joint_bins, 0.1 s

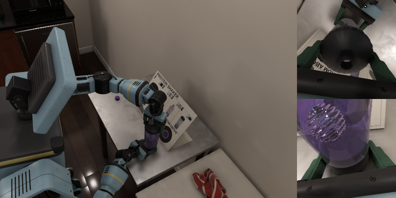R joints 29 6 -49 85 -25 -40 -131, 541 15 16, 88 28 -39, 31 -95 1, 79. L joints 92 4 -79 57 -100 96 89, 546 19 200, 0 0 -100, -60 80 0, 95. Torso joints 520. Base. Camera 160 -641 1191, 32 62 -72, 92 -37 8

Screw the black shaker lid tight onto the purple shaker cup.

128 128 128 128 128 128 128 160 129 128 127 126 130 127 83 197 128 128 128 128
